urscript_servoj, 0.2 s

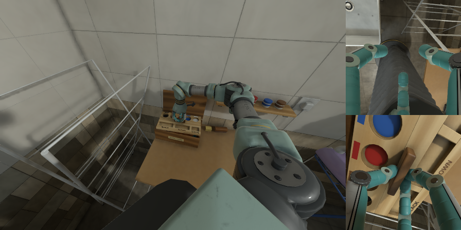R joints 77 59 -90 83 -125 95 49, 508 -438 159, -1 -2 -100, -59 81 -1, 6, tips 0 -17 146, 5 5 146, -5 7 142. L joints 147 65 -102 129 -103 123 2, 332 298 515, 26 0 -97, 91 -34 24, 55, tips 0 35 147, 30 -18 147, -31 -18 147. Torso joints 496. Base. Head -38 42. Camera 92 -52 718, 58 -46 -67, -61 -79 0
servoj([1.3516, 1.0363, -1.5682, 1.4490, -2.1816, 1.6668, 0.8585]) # right
rq_move(244) # right
set_thumb([0.000, -0.017, 0.146]) # right
set_index([0.005, 0.005, 0.146]) # right
set_middle([-0.005, 0.007, 0.142]) # right
servoj([2.5597, 1.1273, -1.7759, 2.2456, -1.7944, 2.1509, 0.0329]) # left
rq_move(157) # left
set_thumb([0.000, 0.035, 0.147]) # left
set_index([0.030, -0.018, 0.147]) # left
set_middle([-0.031, -0.018, 0.147]) # left
set_torso([0.496])
set_base([0.000, 0.000, 0.0000])
set_head([-0.6618, 0.7346])

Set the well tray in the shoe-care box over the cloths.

servoj([1.3499, 1.0268, -1.5689, 1.4384, -2.1858, 1.6745, 0.8801]) # right
rq_move(221) # right
set_thumb([-0.002, 0.013, 0.126]) # right
set_index([-0.011, -0.022, 0.128]) # right
set_middle([0.014, -0.006, 0.125]) # right
rq_move(156) # left
set_base([0.000, 0.000, 0.0002])
